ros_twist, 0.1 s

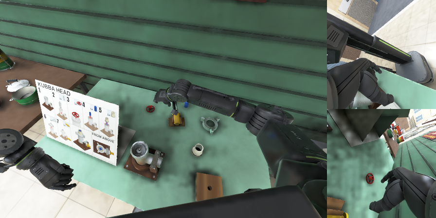R 565 -69 114, 32 -18 -93, 46 89 -1, 37, tips 13 5 105, 13 73 105, 5 37 63, -8 34 55, -18 33 50. L 267 296 135, 17 -27 -95, 85 53 0, 41, tips 12 -3 104, 13 -75 105, 5 -37 62, -8 -34 55, -18 -33 50. Base. Head -8 52. Camera 128 -10 628, 61 -9 -79, -14 -99 0

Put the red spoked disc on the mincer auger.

right_twist: {linear: {x: 0.126, y: 0.148, z: -0.095}, angular: {x: 0.00, y: 0.00, z: 0.00}}
right_gripper: {position: 0.037}
right_thumb: {thumb_x: 0.000, thumb_y: 0.000, thumb_z: 0.000}
right_index: {index_x: 0.000, index_y: 0.000, index_z: 0.000}
right_middle: {middle_x: 0.000, middle_y: 0.000, middle_z: 0.000}
right_ring: {ring_x: 0.000, ring_y: 0.000, ring_z: 0.000}
right_little: {little_x: 0.000, little_y: 0.000, little_z: 0.000}
left_twist: {linear: {x: 0.000, y: 0.000, z: 0.000}, angular: {x: 0.00, y: 0.00, z: 0.00}}
left_gripper: {position: 0.041}
left_thumb: {thumb_x: 0.000, thumb_y: 0.000, thumb_z: 0.000}
left_index: {index_x: 0.000, index_y: 0.000, index_z: 0.000}
left_middle: {middle_x: 0.000, middle_y: 0.000, middle_z: 0.000}
left_ring: {ring_x: 0.000, ring_y: 0.000, ring_z: 0.000}
left_little: {little_x: 0.000, little_y: 0.000, little_z: 0.000}
cmd_vel: {linear: {x: 0.000, y: 0.000}, angular: {z: 0.00}}
head: {pan: 0.00, tilt: 0.00}
